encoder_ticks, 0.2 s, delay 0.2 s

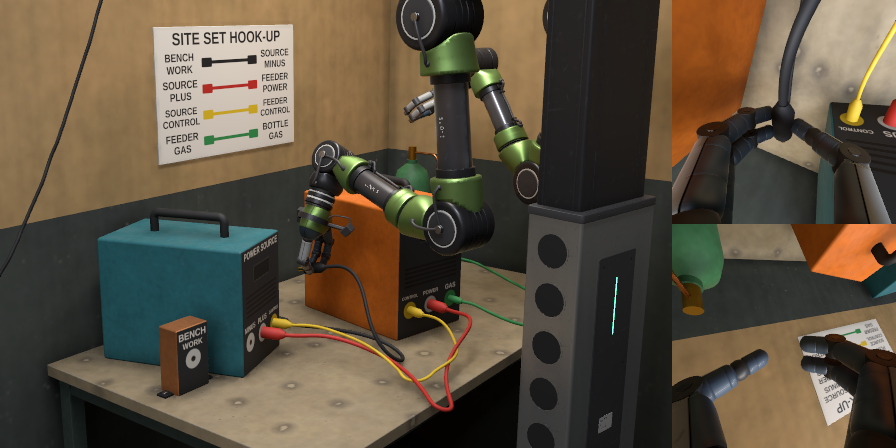R joints 8 7 138 -2 -90 -104, 564 -209 436, 62 52 -59, -49 84 22, 31, tips 0 -24 129, 12 24 130, -12 24 130. L joints 1 -15 124 -28 -106 -75, 398 252 171, 28 -18 -94, -32 91 -27, 16, tips 0 16 143, 12 -19 146, -12 -16 145. Torso joints 754. Base. Camera -1019 1446 712, 73 -65 -24, -66 -75 0
2141,2123,3613,2028,1019,865,31,0,-24,129,12,24,130,-12,24,130,2064,1879,3458,1732,844,1199,16,0,16,143,12,-19,146,-12,-16,145,754,0,0,2048

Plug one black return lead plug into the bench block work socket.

2140,2123,3613,2028,1019,865,31,0,-24,129,12,23,130,-12,24,130,2325,1828,3490,1786,935,897,2,0,-8,131,12,4,136,-12,4,136,754,0,0,2048
